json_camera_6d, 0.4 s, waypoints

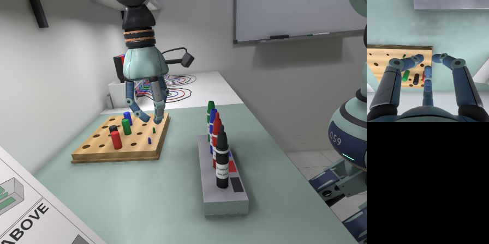R -68 -16 447, 10 91 41, -52 40 -75, 22, tips 0 -19 147, 16 9 147, -16 10 147. Base. Camera 277, -9 -91 -41
{"arm": {"position": [-0.068, -0.016, 0.447], "rotation": [0.847, 0.137, -0.514, -0.522, 0.402, -0.752], "gripper": 0.022, "thumb": [0.000, -0.019, 0.147], "index": [0.016, 0.009, 0.147], "middle": [-0.016, 0.010, 0.147]}, "base": [0.000, 0.000, 0.000]}

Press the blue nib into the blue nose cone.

{"arm": {"position": [-0.092, -0.001, 0.478], "rotation": [0.847, 0.140, -0.512, -0.522, 0.397, -0.755], "gripper": 0.022, "thumb": [0.000, -0.019, 0.146], "index": [0.016, 0.009, 0.146], "middle": [-0.016, 0.009, 0.146]}, "base": [-0.001, 0.000, 0.000]}
